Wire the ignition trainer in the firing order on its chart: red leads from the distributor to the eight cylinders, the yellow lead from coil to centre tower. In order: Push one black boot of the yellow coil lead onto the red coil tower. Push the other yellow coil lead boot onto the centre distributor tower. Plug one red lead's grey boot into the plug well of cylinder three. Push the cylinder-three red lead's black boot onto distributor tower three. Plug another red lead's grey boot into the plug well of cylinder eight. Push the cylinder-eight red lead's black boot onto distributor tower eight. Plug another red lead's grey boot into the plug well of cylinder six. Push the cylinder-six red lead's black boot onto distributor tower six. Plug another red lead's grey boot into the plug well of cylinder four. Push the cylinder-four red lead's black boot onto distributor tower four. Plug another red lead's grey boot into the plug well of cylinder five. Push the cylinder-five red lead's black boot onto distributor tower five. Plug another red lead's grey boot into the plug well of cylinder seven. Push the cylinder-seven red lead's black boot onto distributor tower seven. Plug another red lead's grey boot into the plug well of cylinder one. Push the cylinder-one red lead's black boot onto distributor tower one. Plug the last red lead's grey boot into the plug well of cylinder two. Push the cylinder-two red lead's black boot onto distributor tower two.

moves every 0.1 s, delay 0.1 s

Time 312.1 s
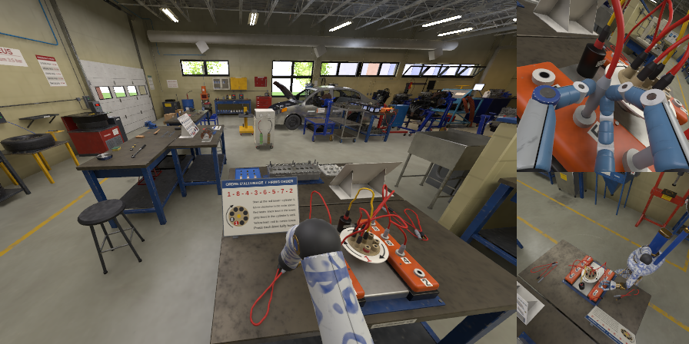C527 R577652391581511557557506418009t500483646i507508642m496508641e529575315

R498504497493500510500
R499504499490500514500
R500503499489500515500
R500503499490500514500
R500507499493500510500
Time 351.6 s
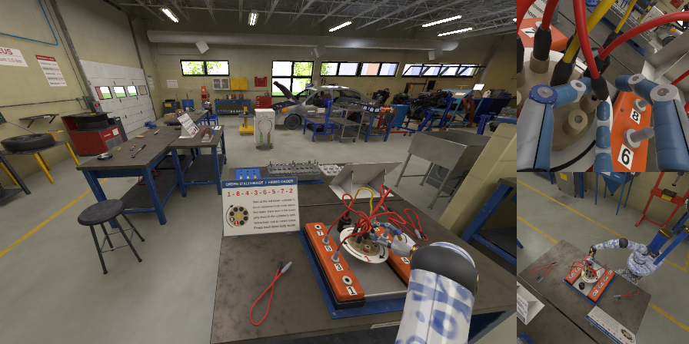C527 R626647390461528588591500540028t500481647i520512647m480512647e590584305

Rt500503498i496498498m506496498
Rt500511494i487493492m517489492
Rt500518490i480489485m526484485
Rt500518490i480488485m525484484
R499499500t500513493i485490489m515489489
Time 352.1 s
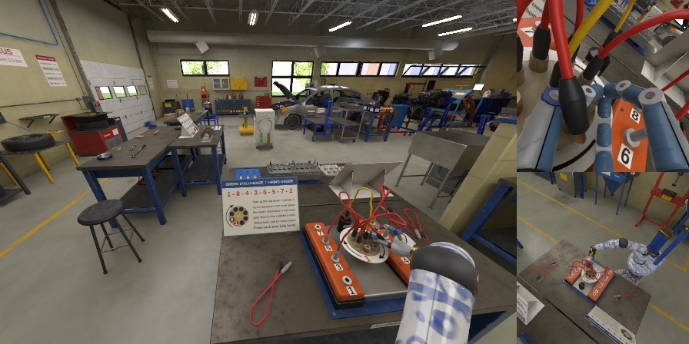C527 R626647390461528588591500540000t500495642i506504641m494505641e590584305

Rm514490490
Rt500493504i507503505m491503506
Rt500492504i505503505m494502506
Rt500493503i507504504m492503504
Rt500502499i498499499m499499500
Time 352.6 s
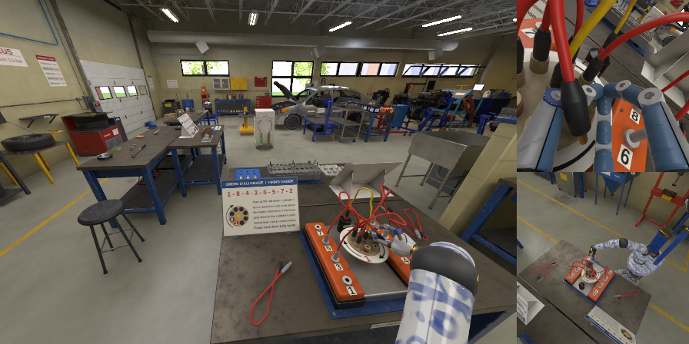C527 R626646390461528588591500540004t500491645i509506645m493506644e590584305

Rt500511494i488493492m508493494
Rt500515492i482489488m514489490
R500503500i486492491m512491492
R500505500t500504498i494497497m504496497
R500505500t500493503i505504504m493502504
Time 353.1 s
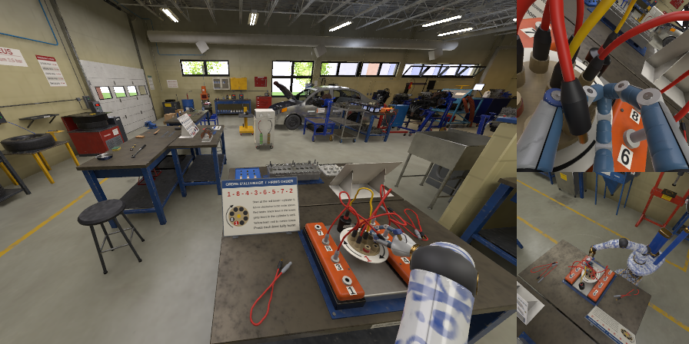C527 R626647390461528588591500540000t500494643i507504643m495505642e590584305

Rt500495502i504503502m493501503
Rt500498501i501501501m495499503
Rt500505498i494497496m499496500
Rt500510496i488494493m504493497
Rt500509495i487493492m506492495
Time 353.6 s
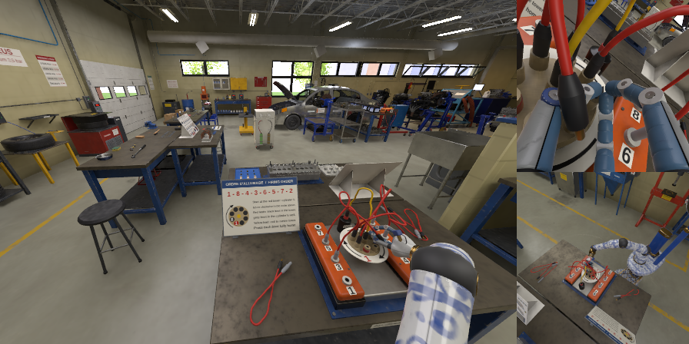C527 R626647390461527588592500540003t500491645i510505645m497506642e591585305

R498500500t500505497i491496495m502494498
Rt500493503i503503503m491501505
hold
Rt500495502m491501505
Rm490501505
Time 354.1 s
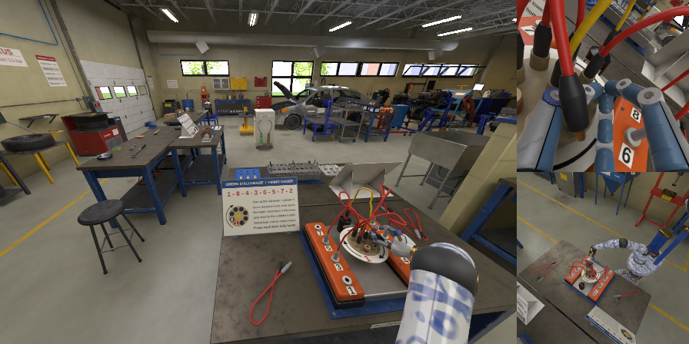C527 R626647390461527588592500540006t500488646i511506647m496507643e590585305

Rt500497500i502501500m487502505
R499499499t500492500i507504499m480505504
R500495495t500487500i511506500m474508503
R500494489500502500500t500488500i510506500m473508502
R500493485500505500500m481504499
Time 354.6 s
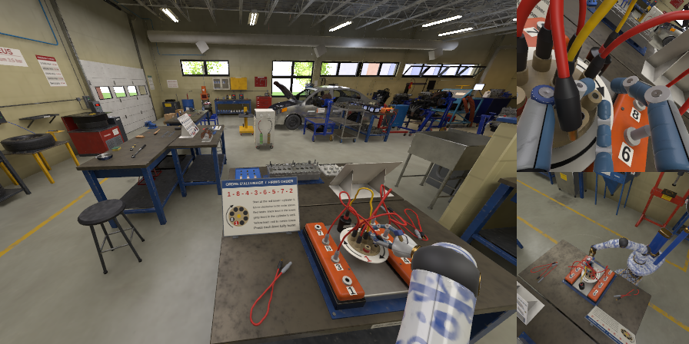C527 R626646388462528588592500539036t500476646i520512647m473515648e590582303

R499493482500507500500m499500499
R498493480500507500500m508498499
R496493479500509500500
R494493478500511500500m507498500
R493493478499511500500e482476490
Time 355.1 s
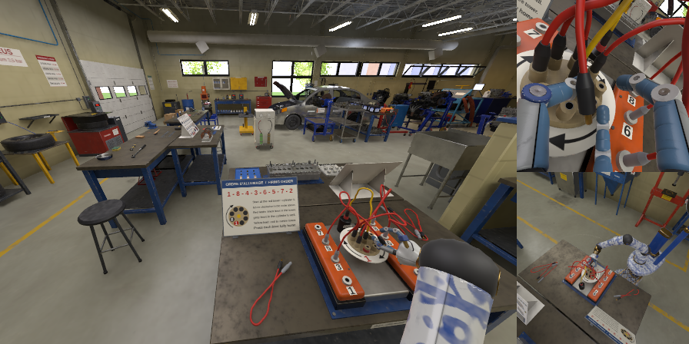C527 R625642377477527594597500524040t500473646i523513647m475515647e584570298

R494493477499510500500
R496493477500510500500
R497493478500510500500
R498495486499506500500
R499497495
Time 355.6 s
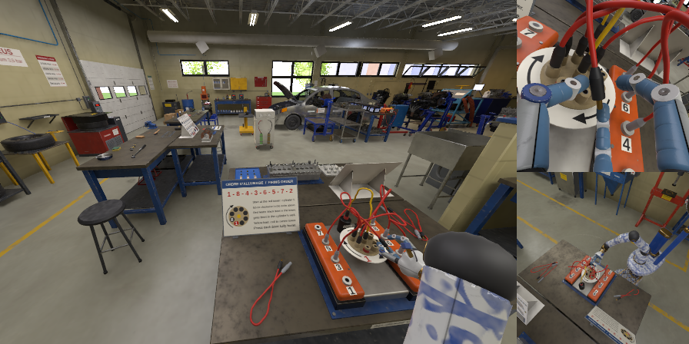C527 R623639367493528596600500507038t500473646i523513647m477514647e577561292

R501500500500500500500
R500500500
hold
hold
hold
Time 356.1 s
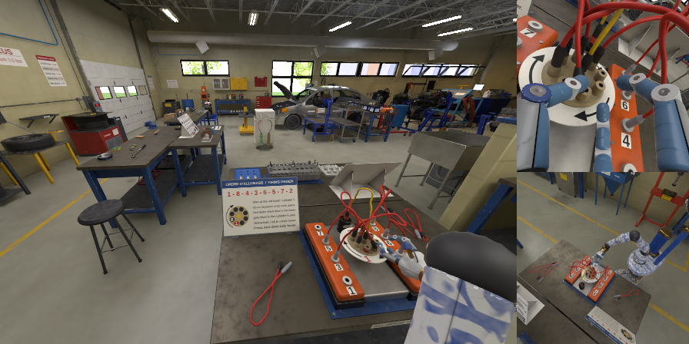C527 R623639366493528596600500507038t500473646i523513647m477514647e577561292

hold
hold
R495500501497500493500t500501500i499500500m501499500
R490500502495500487500t500506498i492496497m508495497
R486500502494500484500t500502500i498499500m502499500
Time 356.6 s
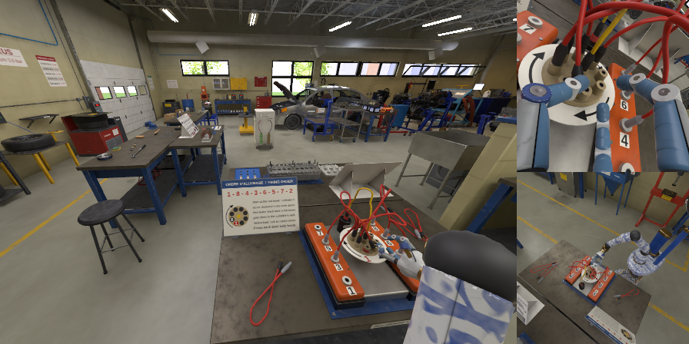C527 R622639367495530595600494507037t500473646i523513647m477513647e575560291

R487501501493501483500t500504499i495497498m506497498
R487501502493501483500t500510496i487492494m513492494
R487502502493500484500t500501500i499499500m501499500
R491504504495500488500t500497502i504502502m495503502
R495505505497500493500
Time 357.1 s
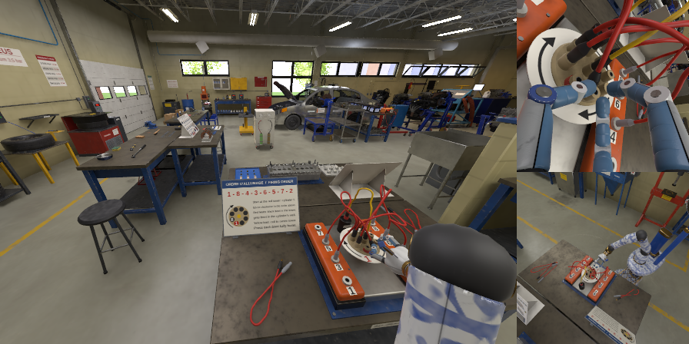C527 R615641368507541591593464509022t500479645i515509645m485509645e564553289

R498504504m495503502
R499501502499500499500i502501501
hold
hold
R501502504499501499500
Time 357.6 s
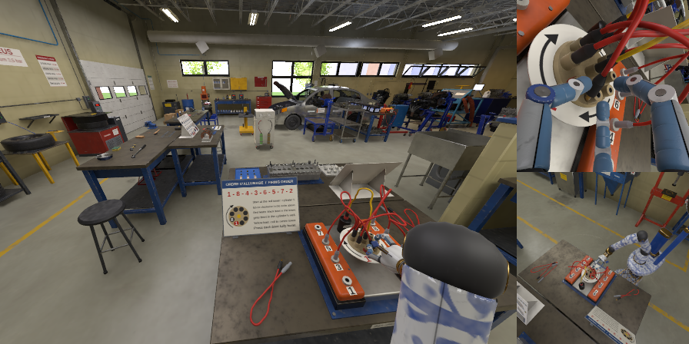C527 R615642369508542590592462510031t500476647i520512647m480512647e563553289

R501504508498503499500
R501505510498503498500
R500505509498503498500
R501503506498502499500
hold
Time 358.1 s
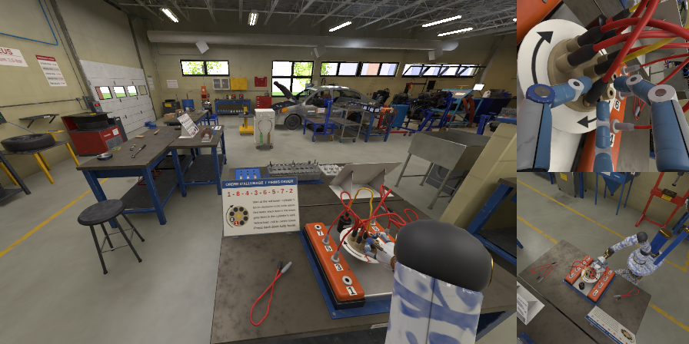C527 R615644373513545588591460507031t500476647i520512647m480512647e561554292

R500500500
hold
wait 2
Rt500503500i498499500m502499500
Rt500508500i493496500m507496500
Rt500506499i496497499m504497499
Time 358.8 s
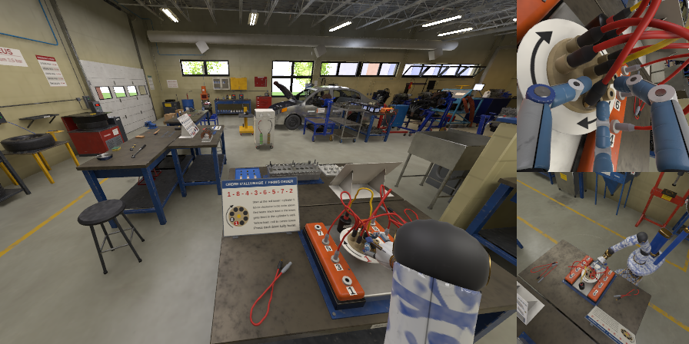C527 R615644373513545588591460507029t500478647i519511647m481511647e561554292

Rt500509496i488493494m512493494
Rt500516491i480488487m521487486
Rt500523486i473485480m528483479
Ri478486484m521485484
Rt500520490i489490493m508489495
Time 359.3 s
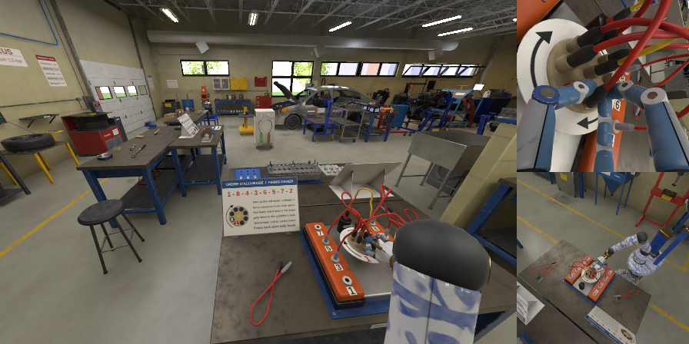C527 R615644373513545588591460507006t500484645i507506641m495506640e561554292

Rt500517492i493492496m504492498
Rm504491497
Rt500516491i492491494m504490496
R500501500
Ri492490494m504489496
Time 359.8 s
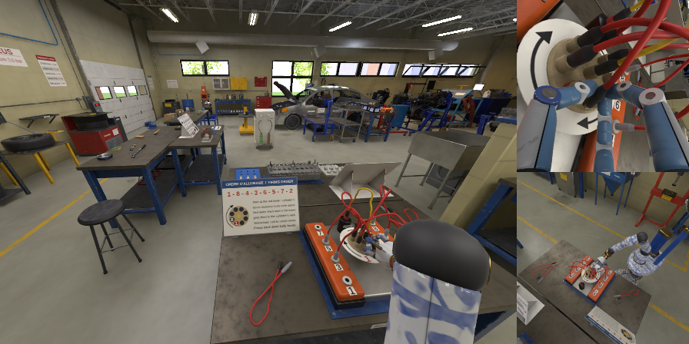C527 R615644373513545588591460507006t500484645i507505642m494506642e561554292

hold
Rt500518490i493489494m503489496
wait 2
R502492499
R504484498500499501500t500519488i494489494m502489496
R508482500502496505500
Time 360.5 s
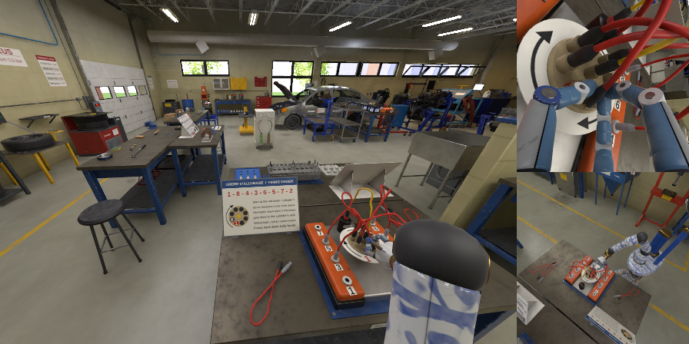C527 R616643373513545588591460507006t500484646i507505642m494505642e561553290

R513486503503492509500t500520488m501489497
R517490506503489513500
R517491508503488515500t500523486i492487492m503487495
R515495513503487515500i494488493m501487496
R513500519504487515500i491486491m504485494
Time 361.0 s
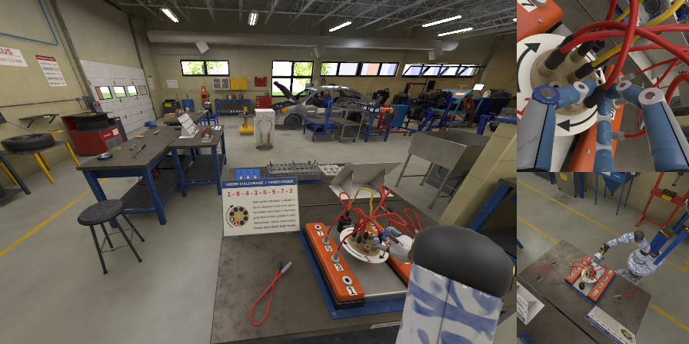C527 R622636376490542590595478521007t500483645i507505642m494506642e574560293

R511503521504489514500t500525484i489485489m506483492
R508503521503491512500t500526483i488484488m507482491
R504503519502494507500i488484489
R501504518t500523488i482490487m517488487
R499504517t500524487i481489486m518488486
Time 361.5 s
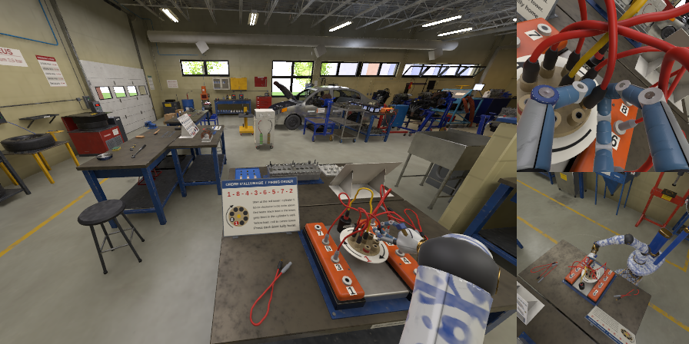C527 R626637385468535588593495536007t500482646i507504642m494505642e585572299

R499504516501501500500t500525486i480489484m518487484
R500502510m518486485
R500500504
hold
hold
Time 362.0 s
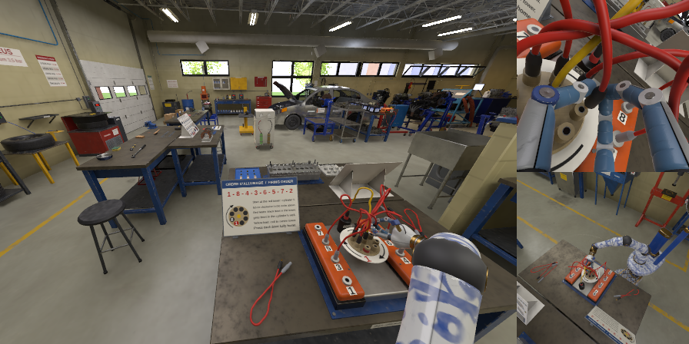C527 R626638392468534588593495536007t500482645i507505642m496507641e585576302

hold
R500501500496500502500
R501502501493500505500
R501503501491501506500
R501503501491501505500e497504506
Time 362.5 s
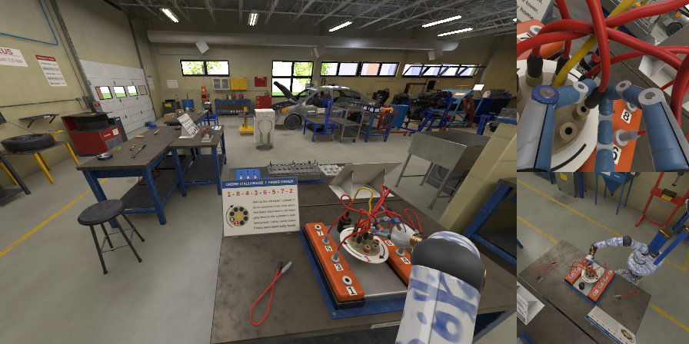C527 R626639392466539586593502536007t500482645i507505641m496507641e585576302

R500501501494500503500
hold
hold
hold
R500502500
R500505500
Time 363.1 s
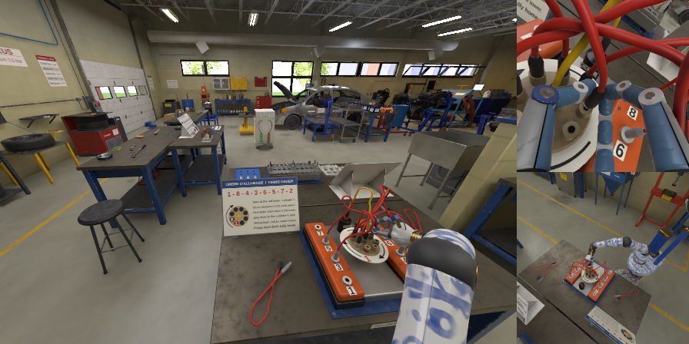C527 R626640392465542584593506535007t500482645i507505641m496507641e585577304

R500506500
R500506501
hold
hold
Rt500513493i483493489m515491489
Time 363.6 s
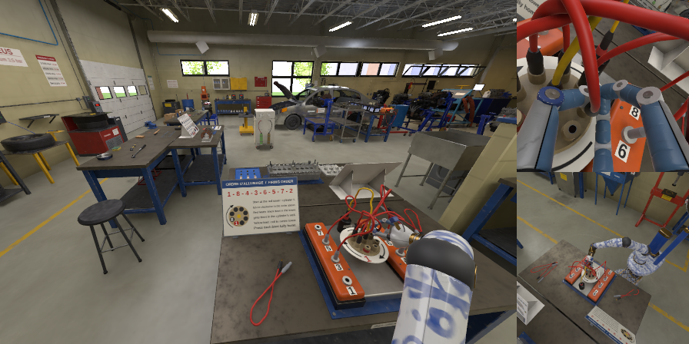C527 R626642392465542584593507535000t500492642i506501640m496503640e585578304

Rt500511495i485494492m512493492
Rt500509496i488496493m510494493
Rt500511495i486495492m512493492
Rt500507497i491497496m508495496
Rt500505498i493499498m505497498
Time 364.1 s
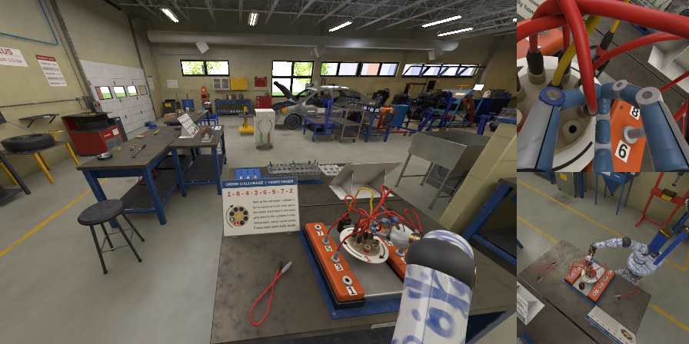C527 R626642392465542584593507535000t500491643i506501641m495503641e585578304

Rt500508496i490497495m508495495
Rt500508496m508495495
Rt500505498i493498497m505497497
Rt500507497i491497496m507496496
Rt500504498i494499498m504497498
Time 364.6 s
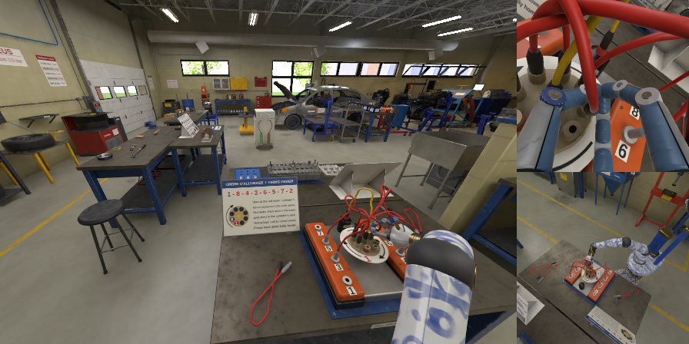C527 R626642392465542584593507535000t500491644i507501643m495503642e585578304

Ri495499498
Rt500505498i493498497m505497497
Rt500503499i496500499m503498499
Ri497500499m502499499
Ri496500499m503498499
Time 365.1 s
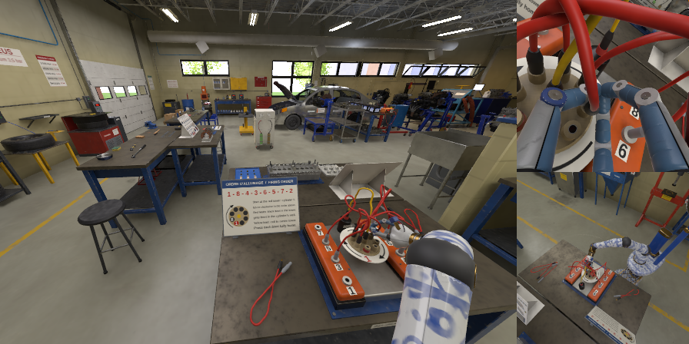C527 R626642392465542584593507535000t500490645i507502644m494503643e585578304

Rt500503499i498501499m501499499
Rt500502500i498501500m501499500
hold
Ri499501500m500500501
Ri499501500
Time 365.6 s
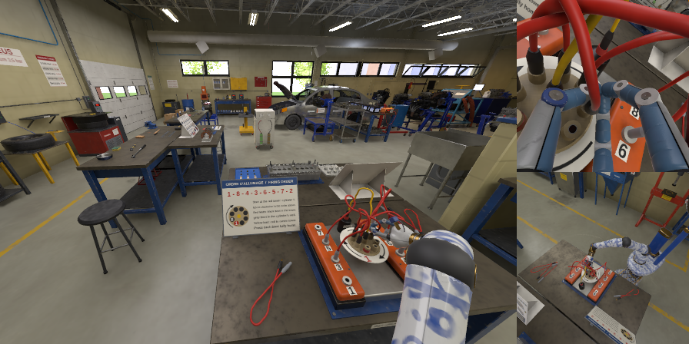C527 R626642392465542584593507535001t500490646i507503644m493504644e585578304

hold
hold
hold
Rt500501500i500501501
Rm499500500
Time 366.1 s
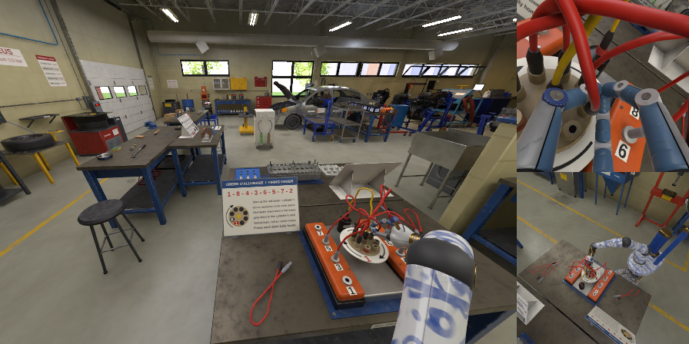C527 R626642392465542584593507535002t500490646i507504645m493504645e585578304

Rt500498501i503502502m497502501
Ri503502501
Rt500498500i504502501
Rt500499500i503502501
hold
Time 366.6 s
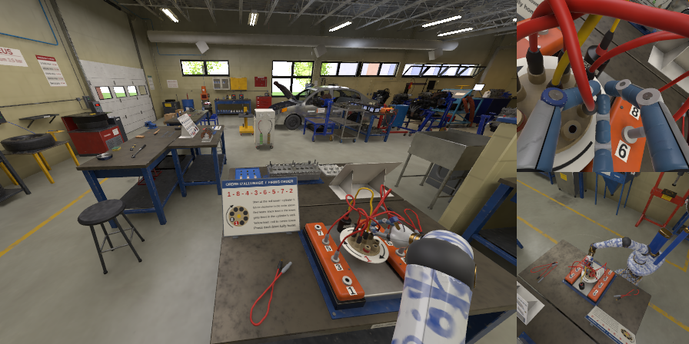C527 R626642392465542584593507535008t500487647i510506647m490506646e585578304

hold
hold
Rt500502499
Ri499500500
hold
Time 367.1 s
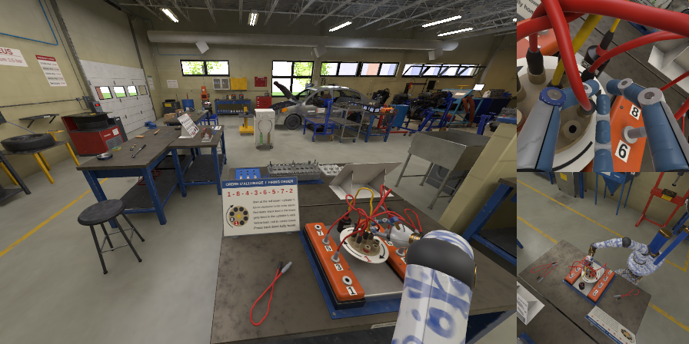C527 R626642392465542584593507535010t500486647i512507647m490506646e585578304

Rt500502499
Rt500502499i499500499
Ri499499499
hold
Rt500502500
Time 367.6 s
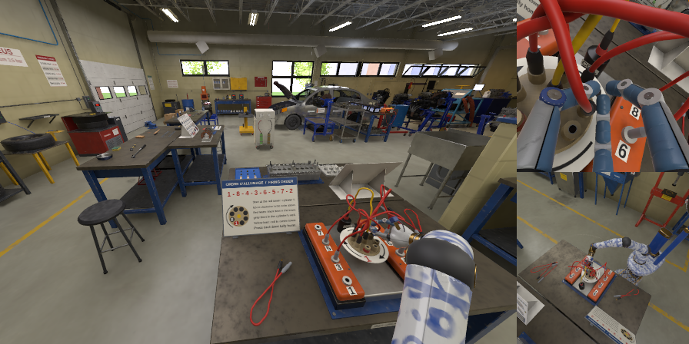C527 R626642392465542584593507535008t500488646i510506646m490506646e585578304

hold
hold
hold
hold
hold
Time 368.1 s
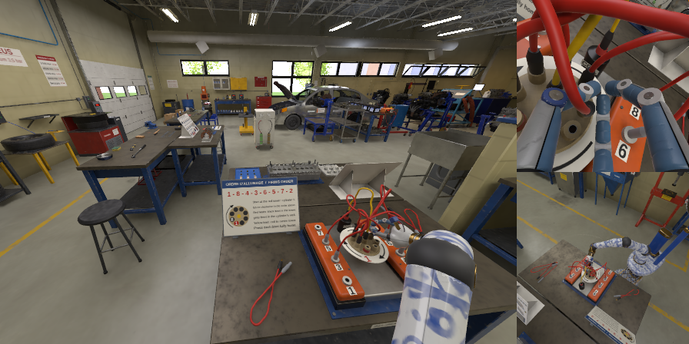C527 R626642392465542584593507535008t500488647i510506646m490506646e585578304

hold
hold
hold
hold
Rt500500499
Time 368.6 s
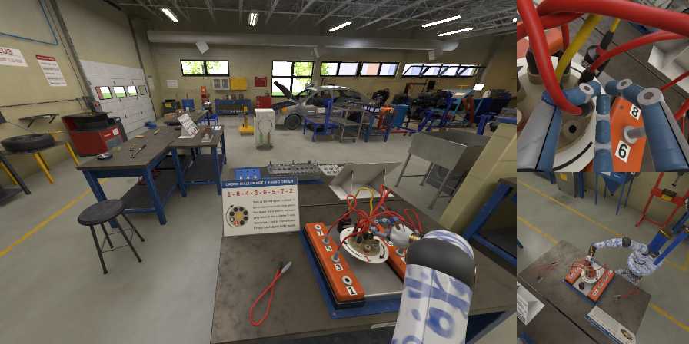C527 R626642392465542584593507535008t500489647i510506646m490506646e585578304

hold
Ri500500501
hold
hold
hold
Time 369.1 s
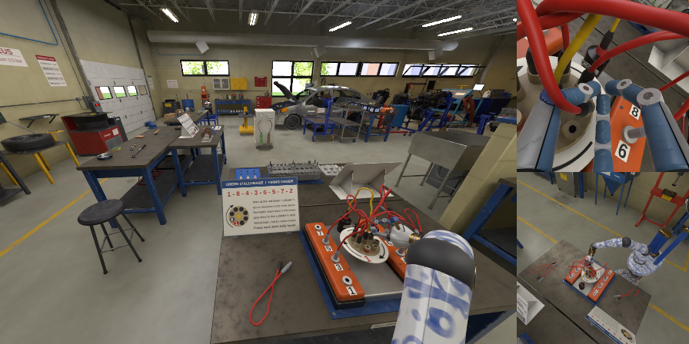C527 R626642392465542584593507535008t500488646i511506647m490506646e585578304

Rt500500501
Ri499500499
hold
hold
hold
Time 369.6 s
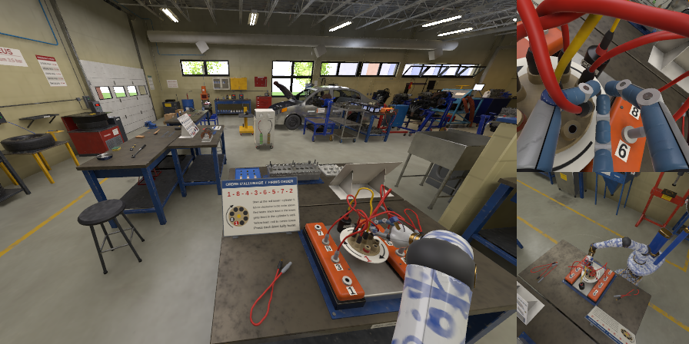C527 R626642392465542584593507535008t500488647i510506646m490506646e585578304

Ri501500500
hold
hold
Rt500501499
hold
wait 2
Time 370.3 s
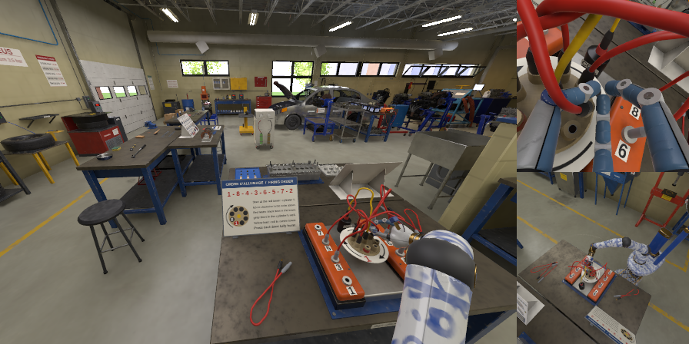C527 R626642392465542584593507535008t500488646i510506646m490506646e585578304

hold
hold
hold
hold
hold
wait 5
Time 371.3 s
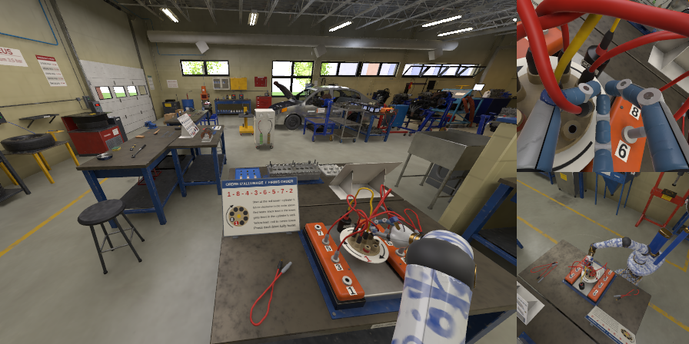C527 R626642392465542584593507535008t500488646i510506646m490506646e585578304

hold
Rt500500501i500500501
hold
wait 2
Rt500501499
Ri500500499
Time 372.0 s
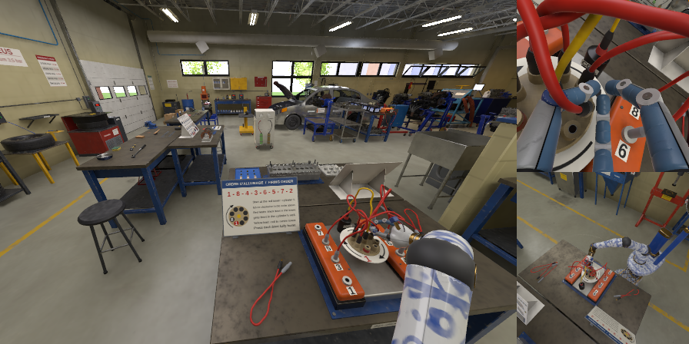C527 R626642392465542584593507535008t500488647i511506647m490506646e585578304

hold
hold
hold
hold
hold
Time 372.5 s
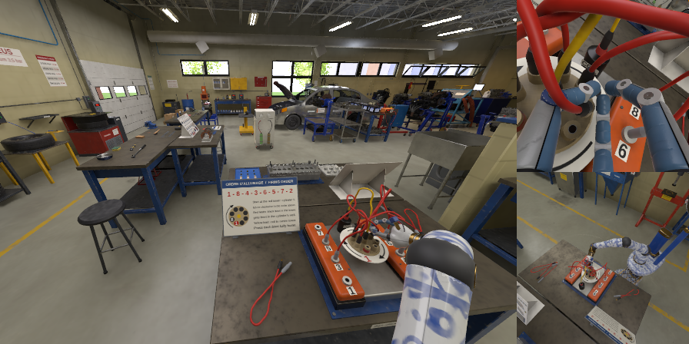C527 R626642392465542584593507535008t500488647i510506646m490506646e585578304

hold
hold
hold
hold
hold
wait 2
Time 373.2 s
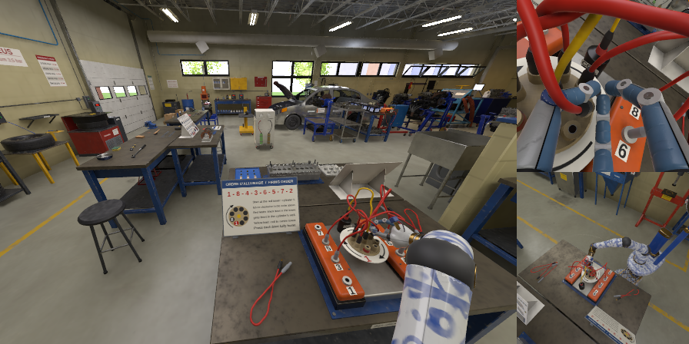C527 R626642392465542584593507535008t500488647i510506646m490506646e585578304

hold
hold
hold
hold
hold
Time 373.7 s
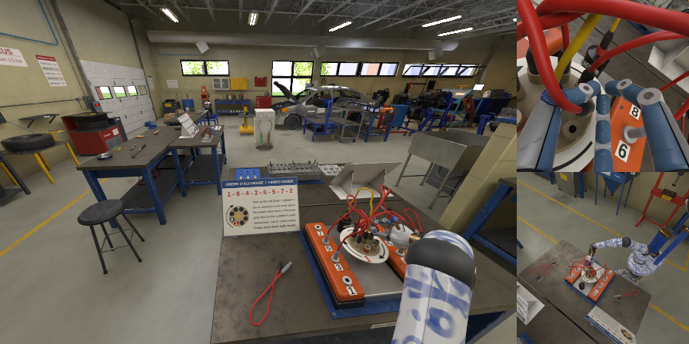C527 R626642392465542584593507535008t500488647i510506646m490506646e585578304

R500500498502500500500t500494499i506504500m495503500
R501500497504500499500t500491499i509506500m493504500
R501501496506499498500t500490499i510506500
R501501495508499498500t500493500
R501501493511499497500
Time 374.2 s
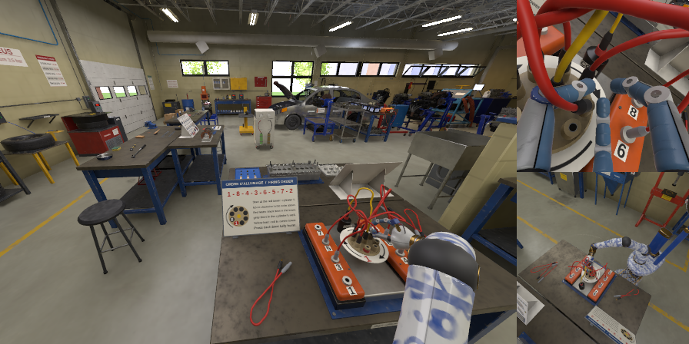C527 R626642391466537586593502536025t500478646i519511646m484510646e586578303

R502501492513499497500i501500500
R501502492514499497500t500501500i498498500
R502502492514499497500i497498500
R501501492513499497500t500503500
R501501492513499497500t500503500i498499500
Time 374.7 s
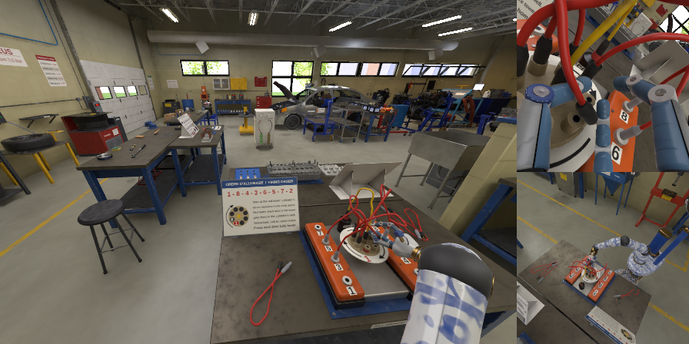C527 R627642387466518592593489536027t500477646i519511646m483510646e592581301

R501501495508500498500
R500500499503500499500
hold
R500500500
hold
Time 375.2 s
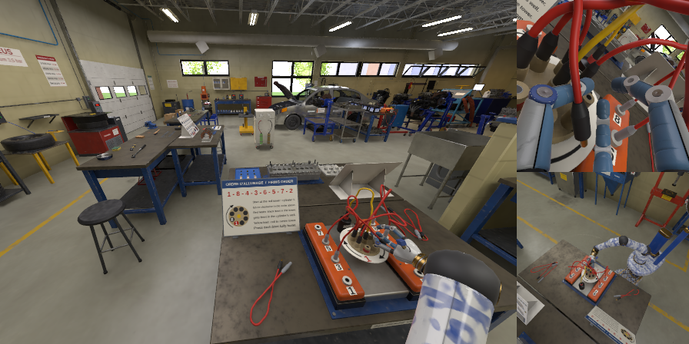C527 R627642386466510594592483535024t500480646i518510646m483510646e593582300

hold
hold
R500498499498503494500t500498500i502501500m498501500
R501497498496507487500
R500495498495509484500i501501500
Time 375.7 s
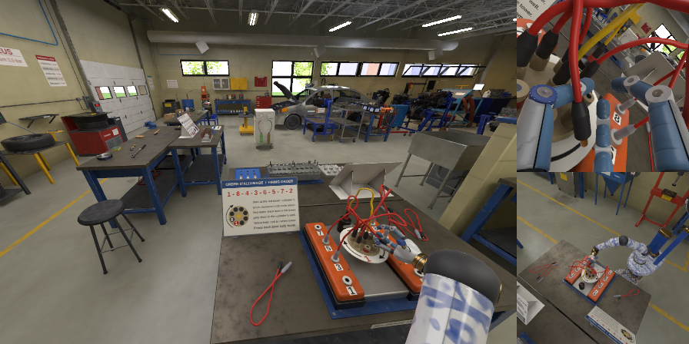C527 R627643385468512594592480534025t500479646i518510646m483510646e592581300

R501495498494510484500
R501496497494510484500e474477499
R501496496494509485500
R500497494495508486500
R500498491495508487500
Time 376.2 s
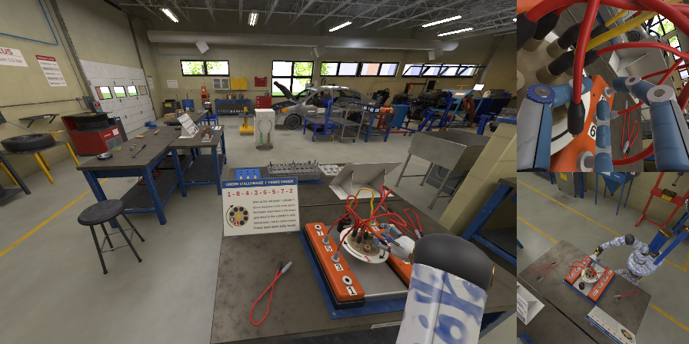C527 R628641384492528596587455521028t500477646i519511646m481511646e578567299

R499499488495507489500
R498500485496506490500
R499500484496506490500
R499500484496506490500
R498500484496506490500
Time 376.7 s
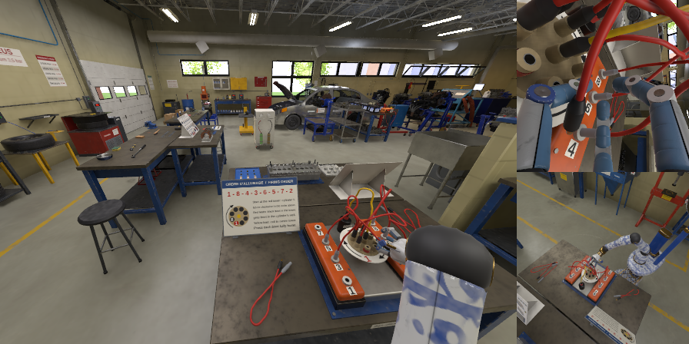C527 R628641377510535593578440514028t500477646i519511646m481511646e570560295

R498500485497506491500
R498500491498504494500
hold
R501500500
hold
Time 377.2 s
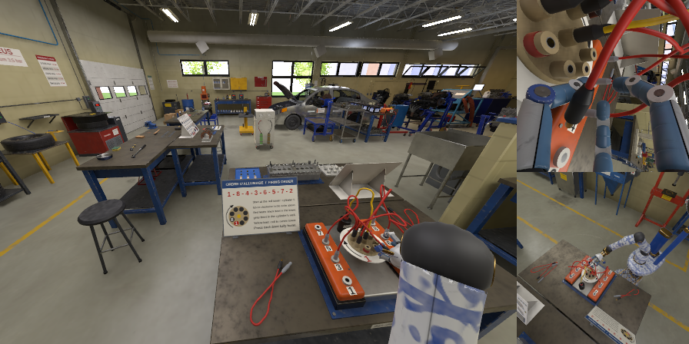C527 R628641372520537591572432512028t500477646i519511646m481511646e566557293

hold
R498500498499499501500t500502500i499499500m501499500
R496500496497497501500i497498499m503498499
R495500495497497502500t500508497i489494495m511493495
R495500496497497502500t500501500i498499500m502499500
